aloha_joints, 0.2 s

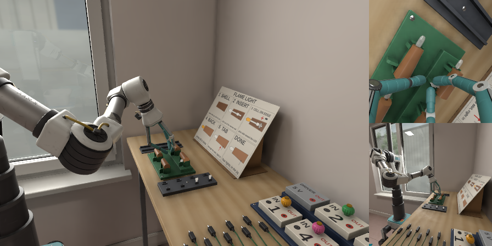R joints 52 25 -71 108 32 -92 68, 620 -20 53, 42 2 -91, 91 5 42, 12, tips 0 -15 200, 10 5 200, -9 6 200. Torso joints 363. Base. Camera 347 -911 492, 34 88 -33, 94 -35 0
[0.911, 0.428, -1.242, 1.882, 0.560, -1.602, 1.193, 0.07, 0.000, -0.015, 0.200, 0.010, 0.005, 0.200, -0.009, 0.006, 0.200, 0.363, 0.000, 0.000, 0.000]

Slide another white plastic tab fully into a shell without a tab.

[0.909, 0.427, -1.242, 1.876, 0.557, -1.594, 1.190, 0.07, 0.000, -0.015, 0.200, 0.010, 0.006, 0.200, -0.009, 0.006, 0.200, 0.363, 0.000, 0.000, 0.000]
